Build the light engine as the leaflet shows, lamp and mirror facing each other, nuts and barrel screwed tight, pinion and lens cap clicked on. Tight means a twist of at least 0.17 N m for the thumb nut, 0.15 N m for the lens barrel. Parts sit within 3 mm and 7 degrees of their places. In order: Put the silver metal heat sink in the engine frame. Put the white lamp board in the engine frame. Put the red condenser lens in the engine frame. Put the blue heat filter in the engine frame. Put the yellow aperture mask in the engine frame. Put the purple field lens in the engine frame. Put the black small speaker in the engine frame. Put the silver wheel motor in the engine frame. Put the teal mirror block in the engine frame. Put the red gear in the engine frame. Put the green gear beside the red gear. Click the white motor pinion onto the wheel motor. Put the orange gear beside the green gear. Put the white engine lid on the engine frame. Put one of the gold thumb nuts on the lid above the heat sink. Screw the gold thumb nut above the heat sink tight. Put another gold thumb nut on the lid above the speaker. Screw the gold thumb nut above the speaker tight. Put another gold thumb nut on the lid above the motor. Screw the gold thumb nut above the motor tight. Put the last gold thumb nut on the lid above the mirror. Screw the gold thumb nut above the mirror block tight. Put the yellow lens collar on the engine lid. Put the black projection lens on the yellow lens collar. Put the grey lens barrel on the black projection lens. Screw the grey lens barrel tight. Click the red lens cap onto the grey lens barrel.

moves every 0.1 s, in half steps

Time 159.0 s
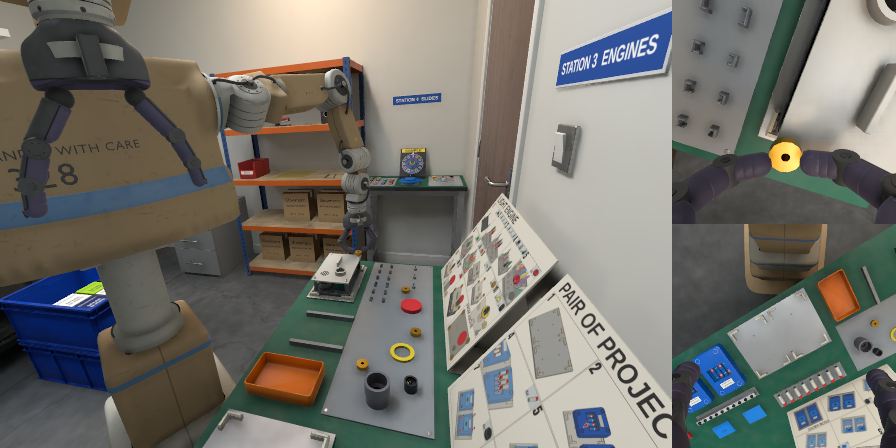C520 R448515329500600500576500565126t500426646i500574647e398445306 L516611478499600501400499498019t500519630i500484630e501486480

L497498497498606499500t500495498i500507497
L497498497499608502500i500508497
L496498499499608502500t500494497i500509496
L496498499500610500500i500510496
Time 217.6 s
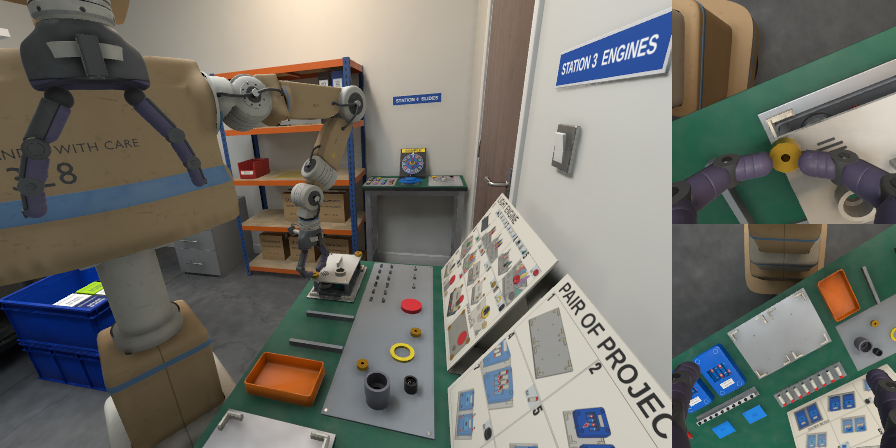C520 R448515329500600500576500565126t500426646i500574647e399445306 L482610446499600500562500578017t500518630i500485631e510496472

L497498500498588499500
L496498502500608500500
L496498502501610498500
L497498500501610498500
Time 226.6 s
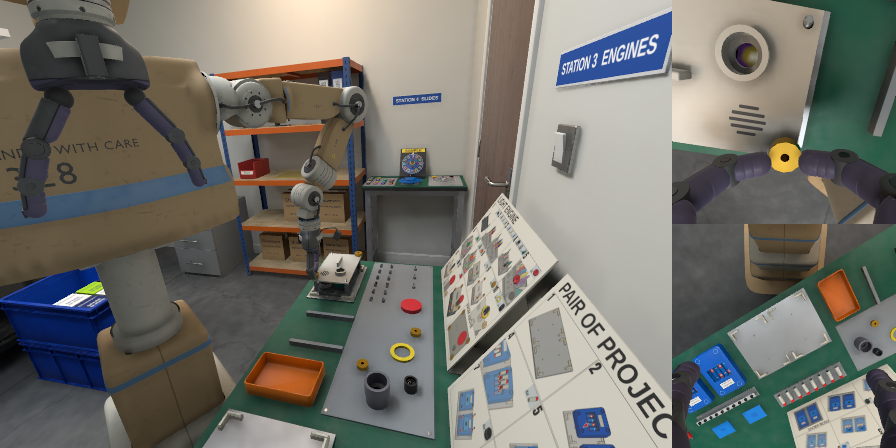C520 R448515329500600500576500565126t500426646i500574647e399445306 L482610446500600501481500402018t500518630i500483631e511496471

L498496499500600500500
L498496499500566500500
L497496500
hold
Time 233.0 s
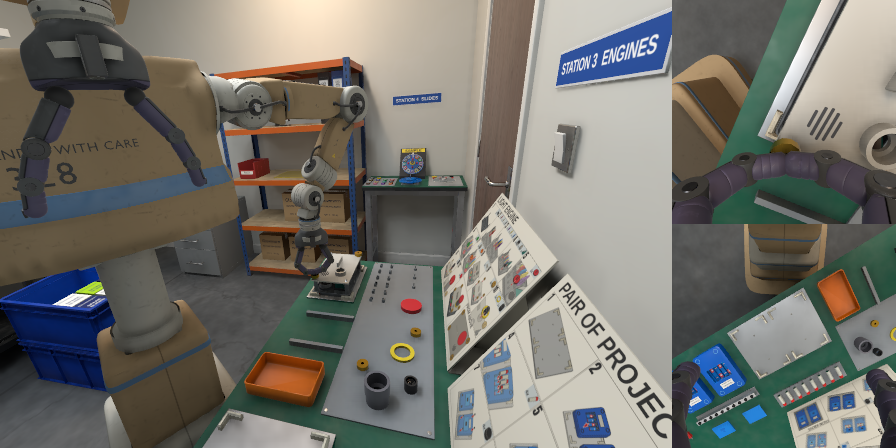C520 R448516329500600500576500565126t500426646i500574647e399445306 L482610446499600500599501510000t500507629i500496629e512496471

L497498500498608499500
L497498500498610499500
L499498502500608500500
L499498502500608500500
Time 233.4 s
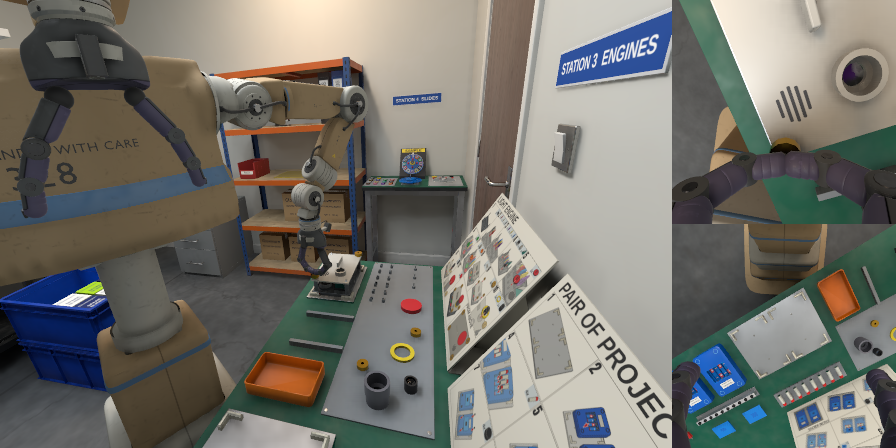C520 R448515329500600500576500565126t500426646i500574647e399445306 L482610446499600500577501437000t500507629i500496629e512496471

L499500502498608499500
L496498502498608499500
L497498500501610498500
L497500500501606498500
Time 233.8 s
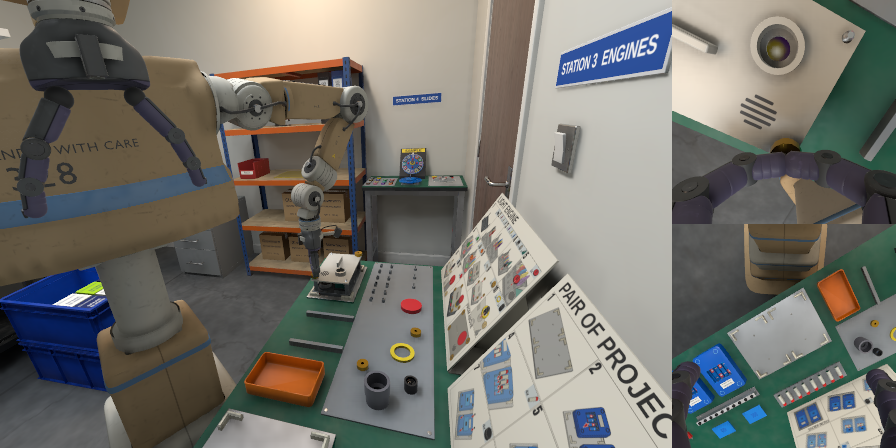C520 R448515329500600500576500565126t500426646i500574647e399445306 L482610446500600501510501401000t500507629i500496629e512496471

L498500499500610500500
L497498500499608502500
L500498500498602499500
L499500502498564499500
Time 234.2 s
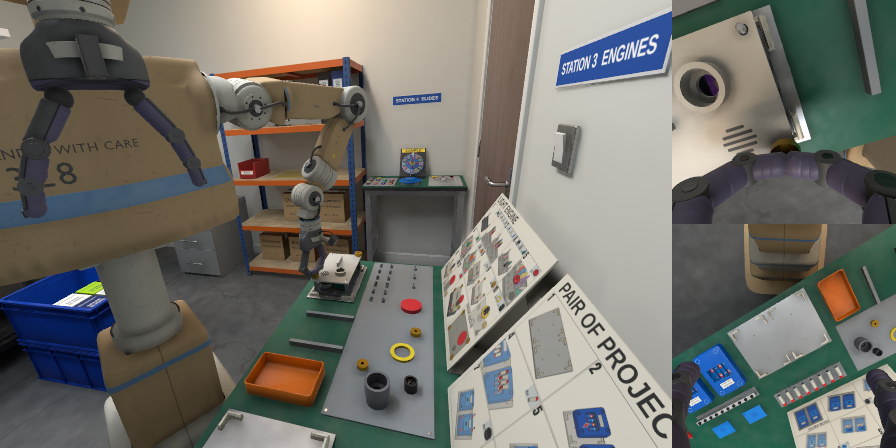C520 R448516329500600500576500565126t500426646i500574647e399445306 L483610446500600500441500419000t500507629i500496629e512496470

L497500500500524500500
hold
Li500511494
L497498500500500500500
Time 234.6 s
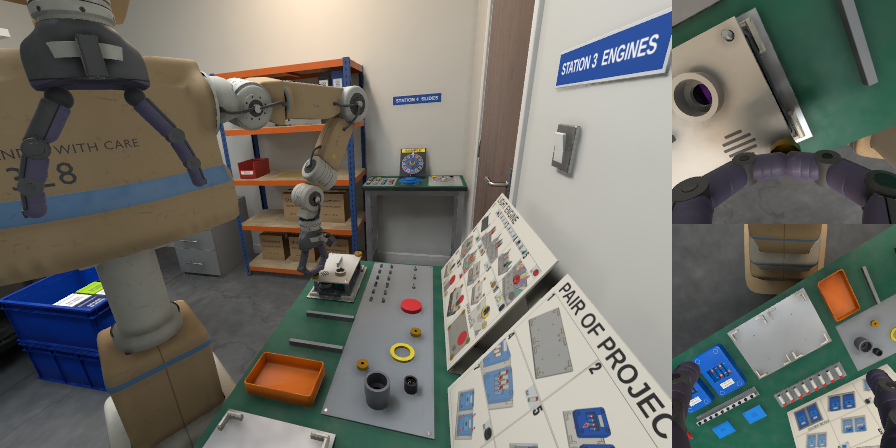C520 R448516329500600500576500565126t500426646i500574647e399445306 L482611446500600500437500422000t500507629i500496629e512496470

hold
L497498500
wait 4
Lt500495497i500510494
hold
Lt500498497i500506495
L497498500500496500500t500506500i500495499
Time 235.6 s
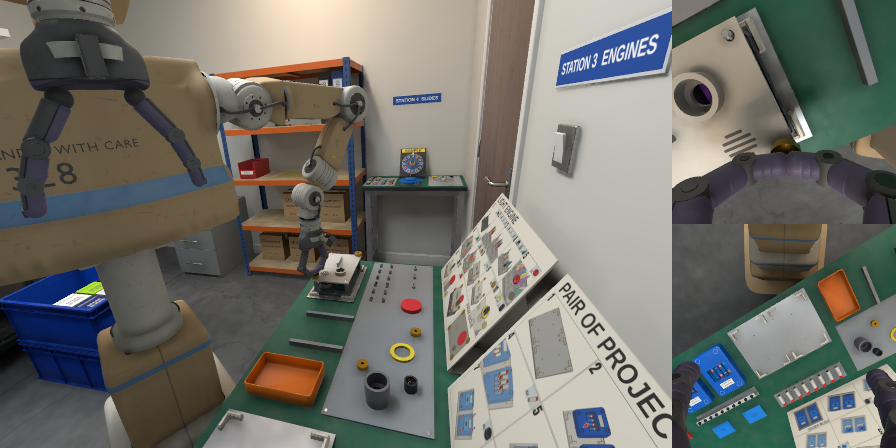C520 R448515329500600500576500565126t500426646i500574647e399445306 L482610446499600500437500422000t500508629i500496629e512496470

L497500500500470500500t500514502i500483501
L496498502500432500500t500516503i500480502
L496498502500404500500t500513503i500485502
L496500499501394498500t500509502
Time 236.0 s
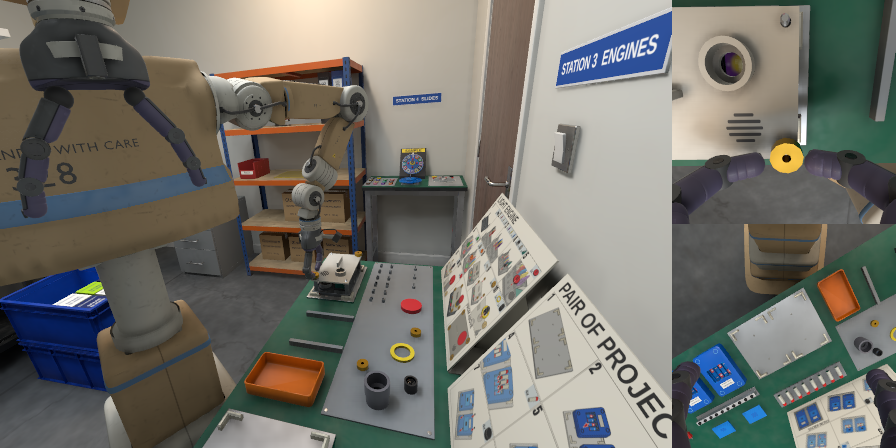C520 R448515329500600500576500565126t500426646i500574647e399445306 L482610446499600500474500403027t500522630i500479630e512496470

L496500499501392498500t500502500i500498500
L496496499500392500500t500498499i500501500
L496496502500392500500i500501500
L497496500500392500500t500498500i500501500
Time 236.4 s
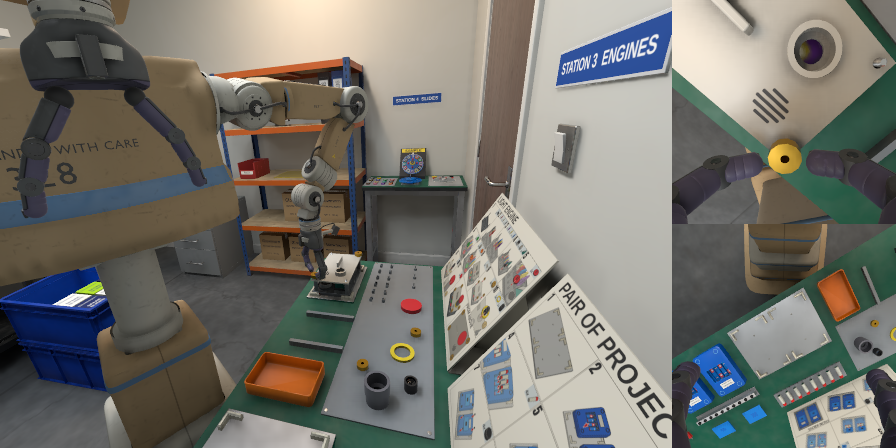C520 R448515329500600500576500565126t500426646i500574647e399445306 L482611446499600500558501418029t500523630i500478630e512496470

L497498500500390500500
L496498499500390500500t500498500i500501500
L496498499500392500500
L497496500502394501500t500499500
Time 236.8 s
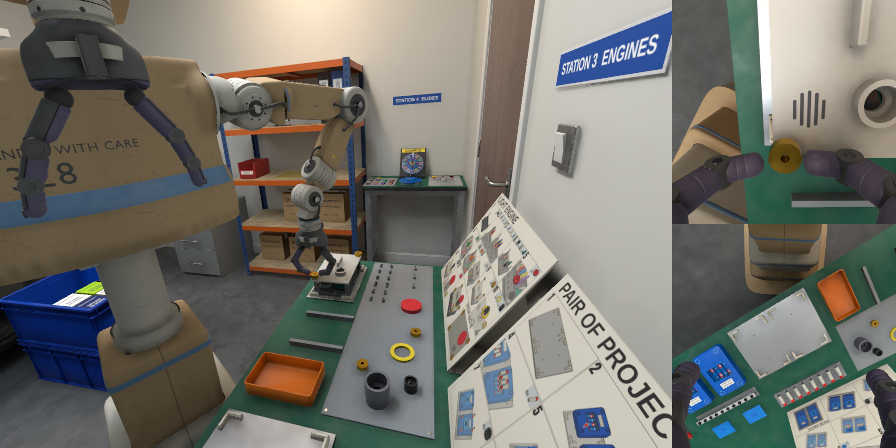C520 R448515329500600500576500565126t500426646i500574647e399445306 L482611446499600500599501483026t500521630i500479630e511496471

L497496500502392501500
L497498500500390500500
L497498500500390500500
L497498500500392500500
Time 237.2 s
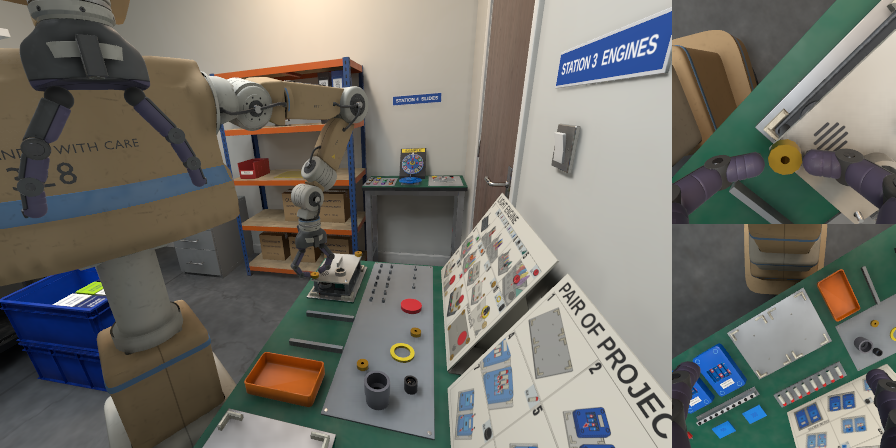C520 R448515329500600500576500565126t500426646i500574647e399445306 L482611446499600499581501558026t500521630i500479630e512496471

L498496499500394500500
L498496499500392500500
L498498499500392500500
L498498499500392500500
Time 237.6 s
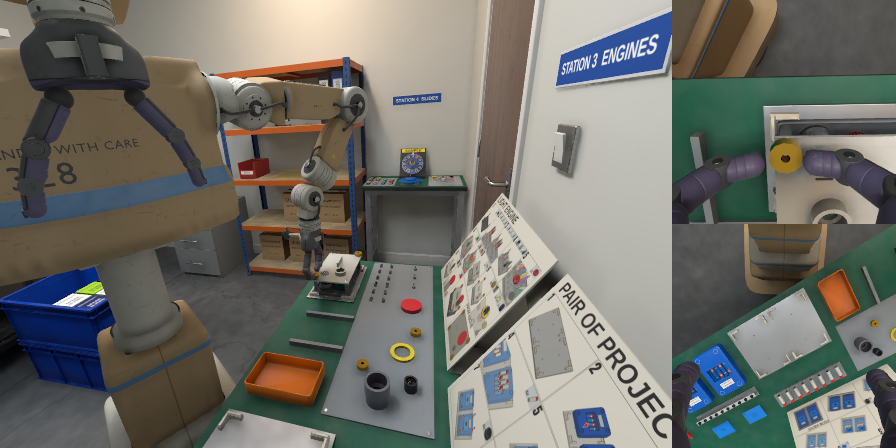C520 R448516329500600500576500565126t500426646i500574647e399445306 L482611445500600499517501599026t500521630i500479630e512496471

L499498502500392500500
L499496502500392500500
L499498502500392500500
L497498500500392500500
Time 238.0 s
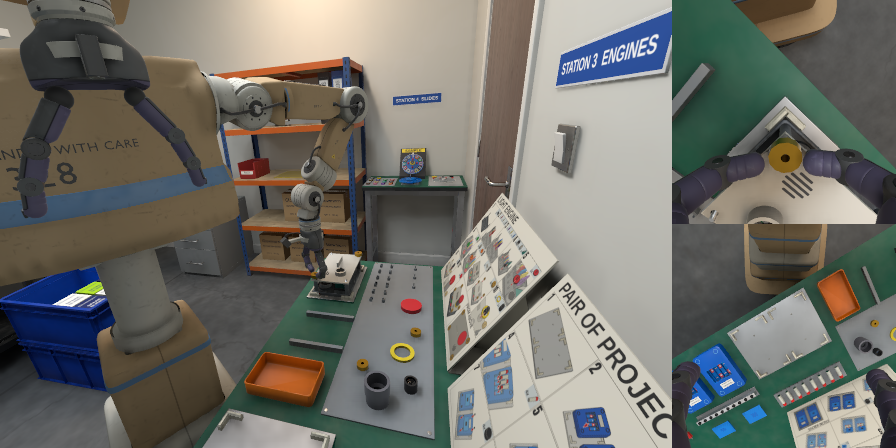C520 R448515329500600500576500565126t500426646i500574647e399445306 L482611446500600500442500581026t500521630i500479630e512496471

L497498500500394500500
L497496500500392500500
L499496502500390500500
L499498502500394500500
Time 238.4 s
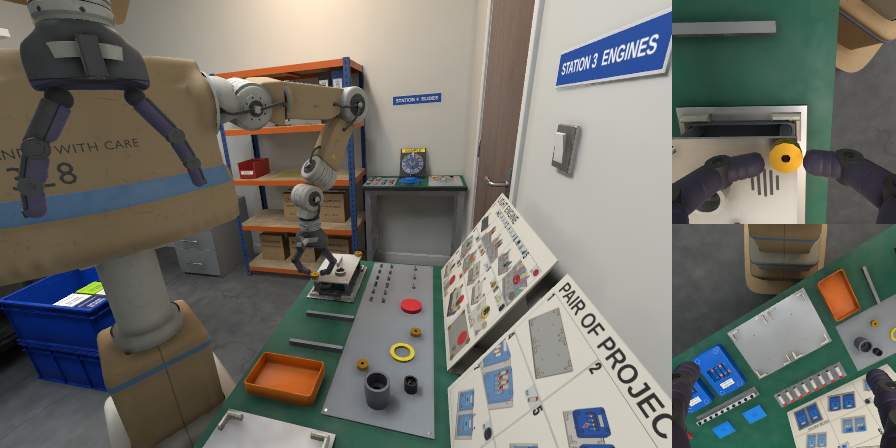C520 R448515329500600500576500565126t500426646i500574647e399445306 L483611446500600500401500517026t500521630i500479630e512496470

L497498500500394500500
L497498500500392500500
L496496502500420500500
L496496502500460500500
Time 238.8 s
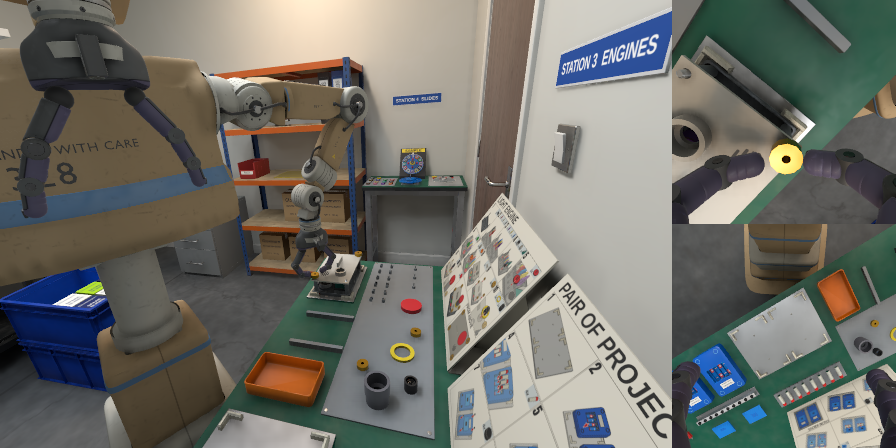C520 R448515329500600500576500565126t500426646i500574647e399445306 L482611446500600500411500454026t500521630i500479630e512496470

hold
L497498500
Li500501500
Lt500496500i500505500
L497498500500502500500
L496498502500504500500t500496500i500505500
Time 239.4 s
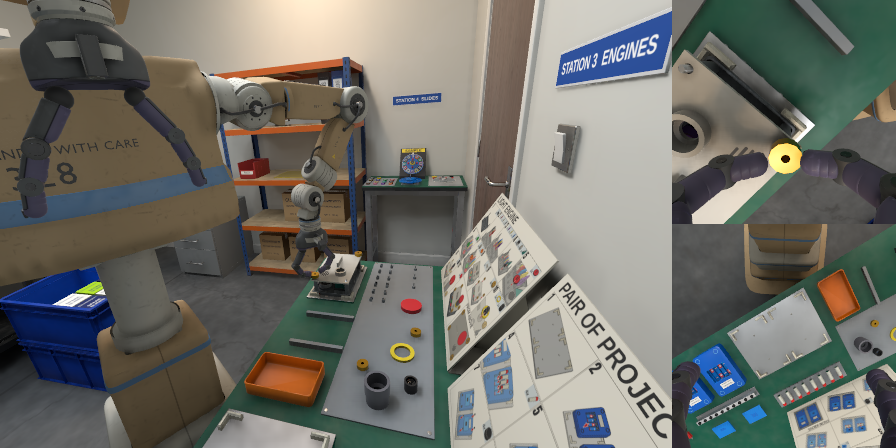C520 R448515329500600500576500565126t500426646i500574647e399445306 L482611446500600500412500453022t500519630i500481630e512496470

L497498503500504500500t500502500i500505500
L497498503500528500500t500501500i500501500
L497498500500566500500t500498498i500505498
L496498499498594499500t500496498i500504498
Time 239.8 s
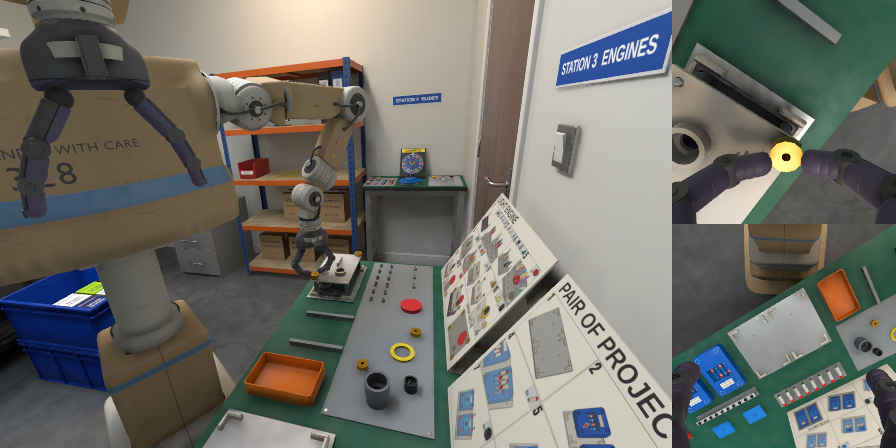C520 R448516329500600500576500565126t500426646i500574647e399445306 L482611446500600500403500475019t500520630i500484630e512496470

L497498497498606499500t500495498i500505498
L496498499500608500500i500506497
L497498497500610500500i500507497
L496498499500610500500t500495498i500508496
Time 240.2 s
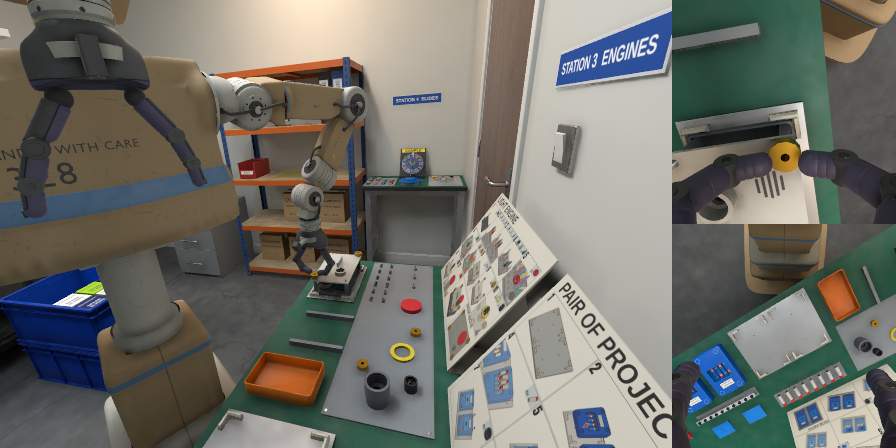C520 R448515329500600500576500565126t500426646i500574647e399445306 L482611446500600500413500549017t500518630i500484630e512496470

L496498499500610500500i500509496
L496498499500608500500t500494497i500510495
L494498500498606499500
L494498500498608499500t500493497i500512494
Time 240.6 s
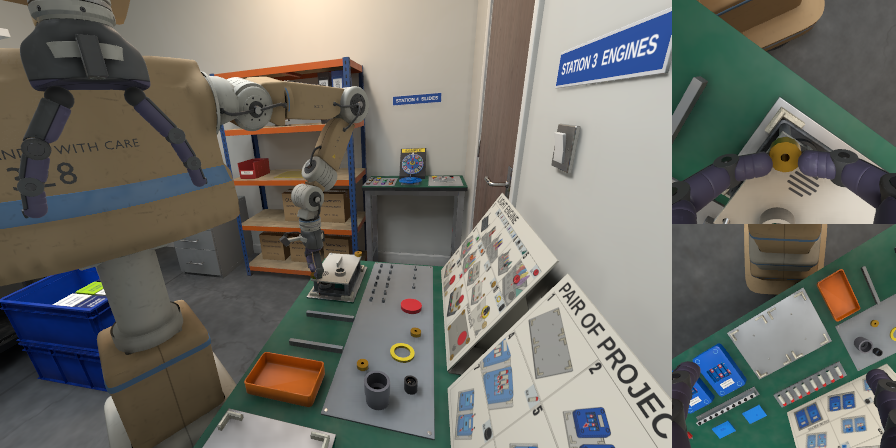C520 R448516329500600500576500565126t500426646i500574647e399445306 L482611446500600500473500596017t500518630i500484630e512496470

L494498500500608500500
L496498502500608500500
L496498502500608500500t500492496i500513493
L495498503501610498500
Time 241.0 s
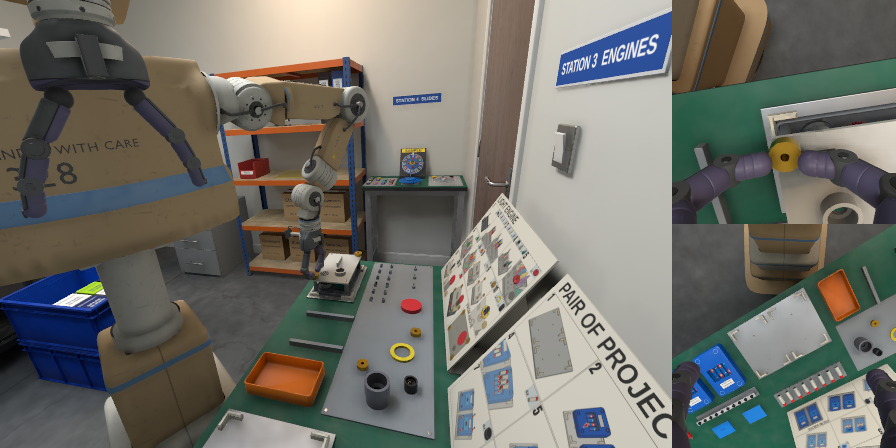C520 R448515329500600500576500565126t500426646i500574647e399445306 L482611446499600499548501587017t500518630i500484631e512496470

L495498503501610498500
L495498503500610500500
L496498505500608500500
L496498505500608500500
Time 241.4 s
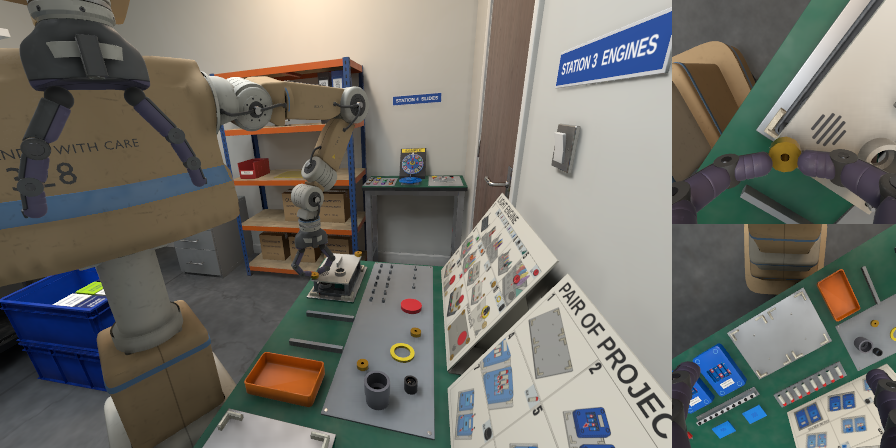C520 R448515329500600500576500565126t500426646i500574647e399445306 L482611446499600500596501528017t500518630i500484631e512496470

L496498505500608500500
L496500505500608500500
L496500505498610499500
L499498504498610499500
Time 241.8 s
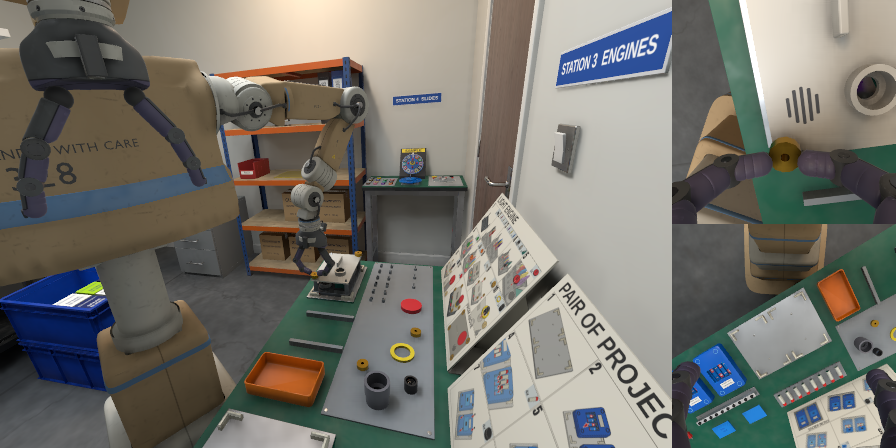C520 R448515329500600500576500565126t500426646i500574647e399445306 L482611446499600500588501452017t500518630i500484631e512496470

L499498504500610500500
L500500503501606498500
L500500503500606497500
L500500503498608499500
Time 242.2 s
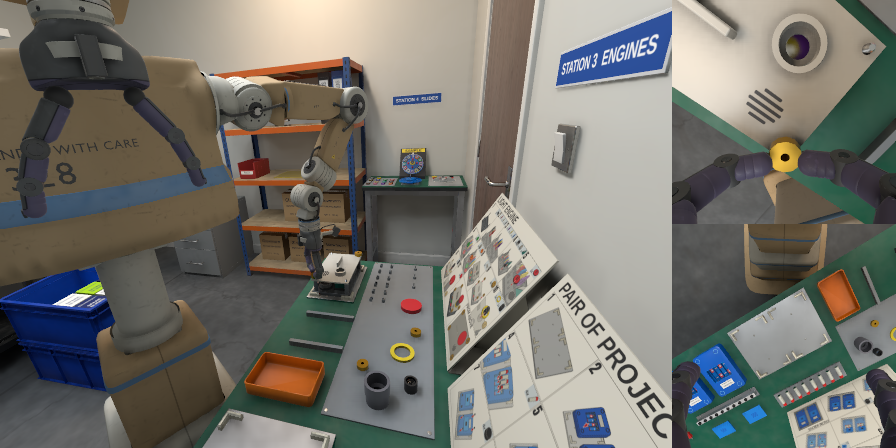C520 R448515329500600500576500565126t500426646i500574647e399445306 L482611446500600500529500404017t500518630i500484631e512497470

L500500503500610500500
L502500501500610500500
L500500500500608500500
L500500500498582499500
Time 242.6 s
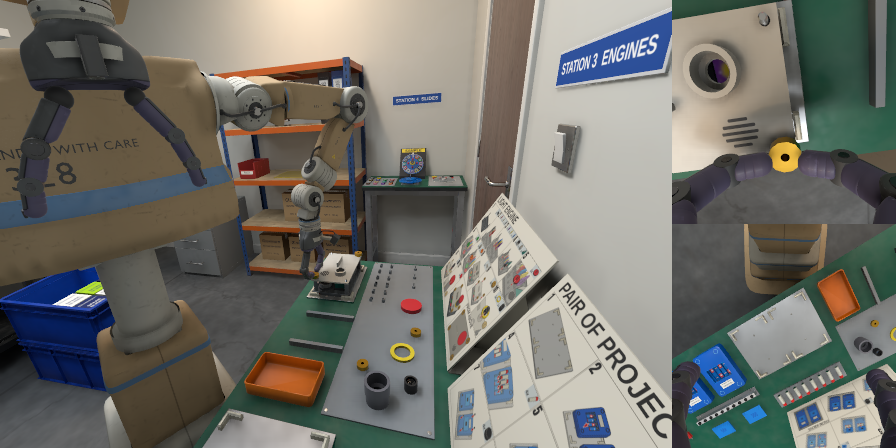C520 R448516329500600500576500565126t500426646i500574647e399445306 L482611446499600500452500412017t500518630i500484630e512496470

L500498500500540497500
hold
hold
L500500500500498500500t500493497
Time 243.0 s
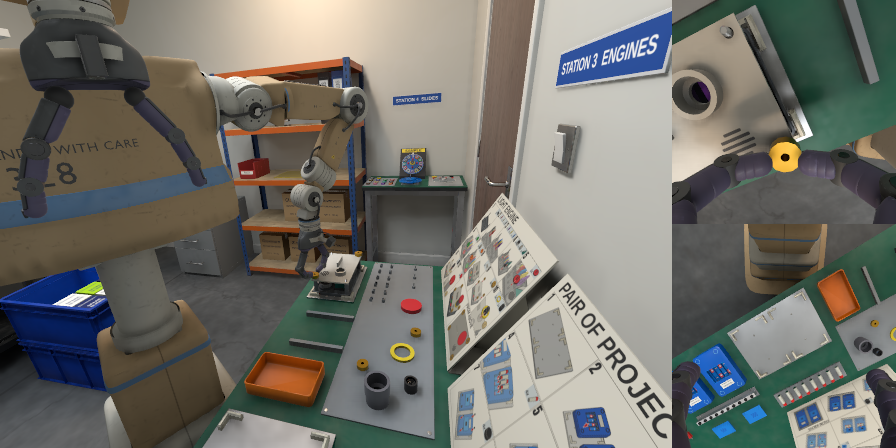C520 R448516329500600500576500565126t500426646i500574647e399445306 L482611446500600500437500422017t500518630i500484631e512496470

Lt500497499i500506497
L497498500500490500500t500501500i500500501
L497500500500454500500t500503500i500498500
L497500500500418500500t500505500i500495500
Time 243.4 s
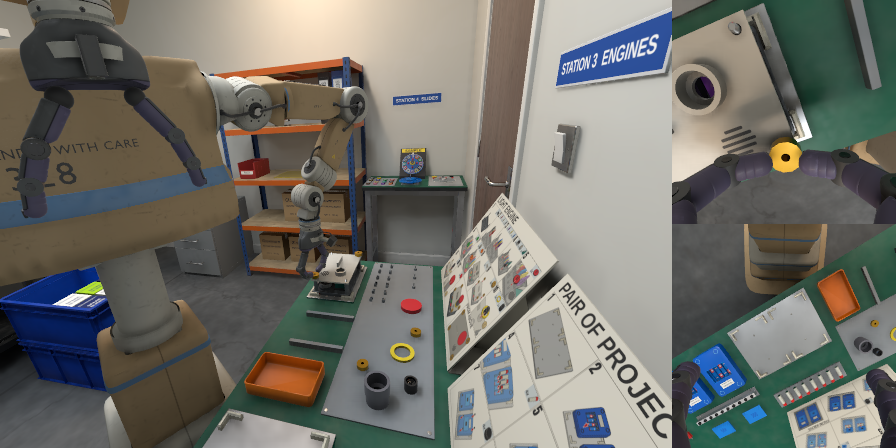C520 R448516329500600500576500565126t500426646i500574647e399445306 L482611446500600500448500414018t500519630i500484631e512496470

L497498500500398500500
L494496500500394500500t500501500
L494496500501392498500i500498500
L496498502501390498500
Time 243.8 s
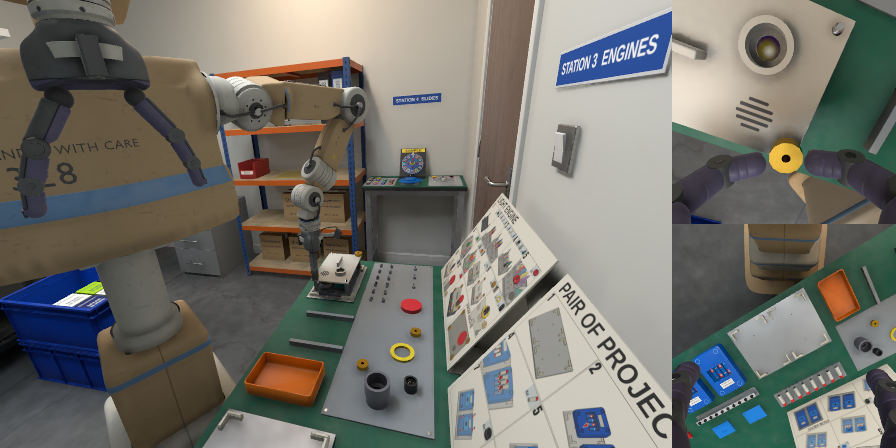C520 R448515329500600500576500565126t500426646i500574647e399445306 L482611446500600500521500402026t500522630i500480631e512497470

L497498500500392500500
L496498499500394500500
L497496497500392500500
L496496499500392500500
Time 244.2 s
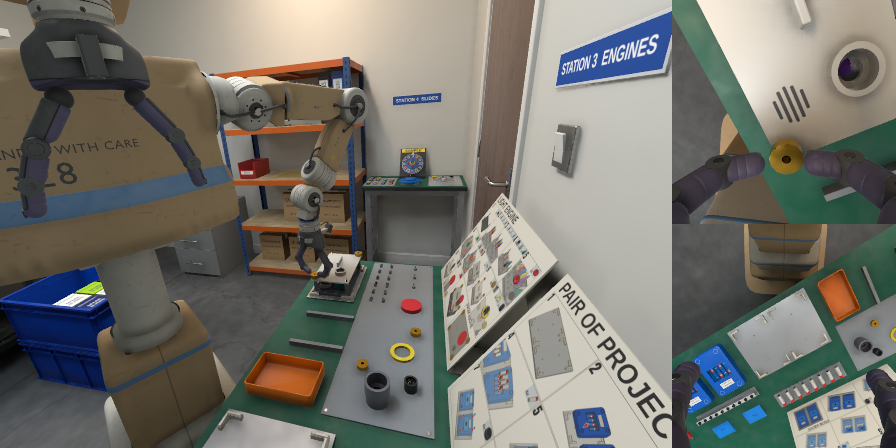C520 R448515329500600500576500565126t500426646i500574647e399445306 L482611446500600500584500446026t500522630i500479631e512497470

L497498500500392500500
L497498500500390500500
L498498499500390500500
L497496500500392500500
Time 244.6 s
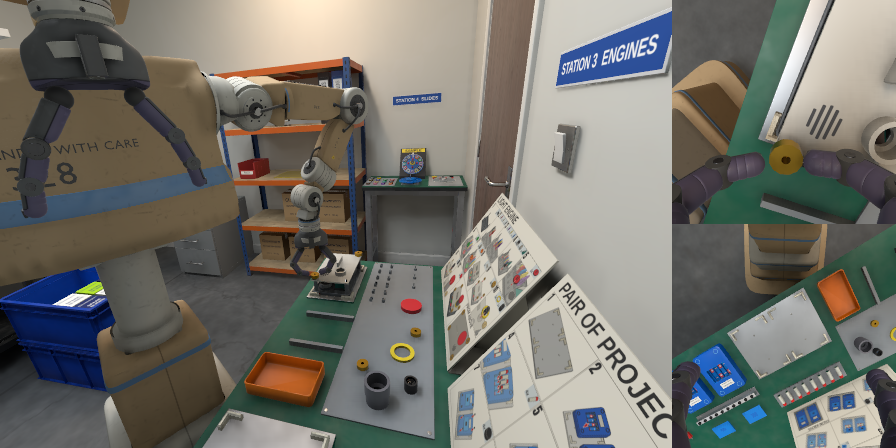C520 R448515329500600500576500565126t500426646i500574647e399445306 L482611446499600500598501522026t500522630i500479631e512497470

L497496500500392500500
L497498500500390500500
L498498499500392500500
L498498499500392500500
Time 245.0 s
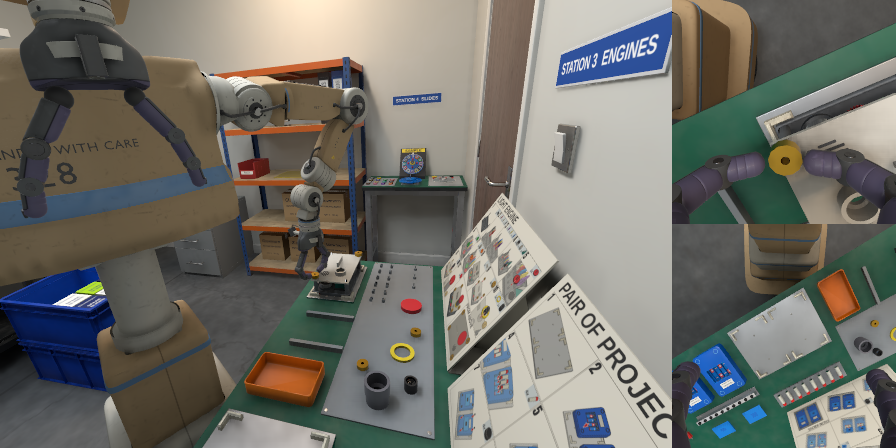C520 R448515329500600500576500565126t500426646i500574647e399445306 L482611446500600500554500584026t500522630i500479631e512497470

L498496499500392500500
L499496502500394500500
L499498502500392500500
L499498502500392500500
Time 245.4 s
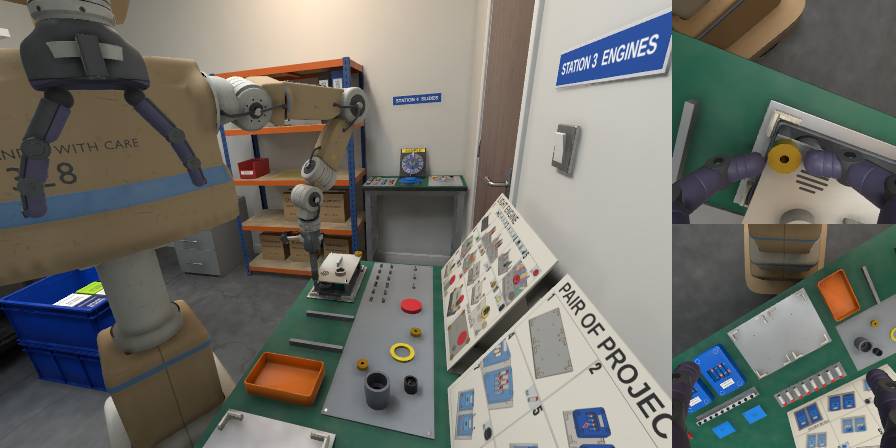C520 R448515329500600500576500565126t500426646i500574647e399445306 L482611446500600500478500598026t500522630i500479631e512497470

L497498500500392500500
L497496500500392500500
L497498500500392500500
L499498502500392500500
